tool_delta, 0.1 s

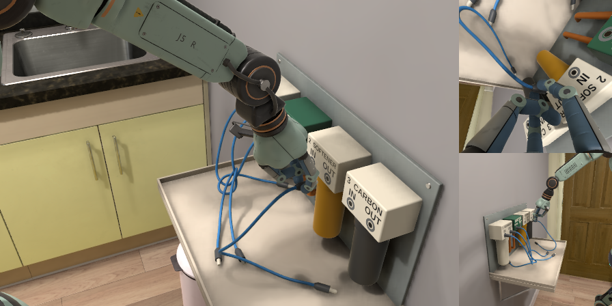R 114 512 628, 37 92 14, 85 -40 34, 20, tips 0 28 103, 12 5 148, -12 5 148. Camera 1564, -1 58 82, 100 2 0

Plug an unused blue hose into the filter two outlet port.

R500500500500500500485t500500500i484497493m516497493
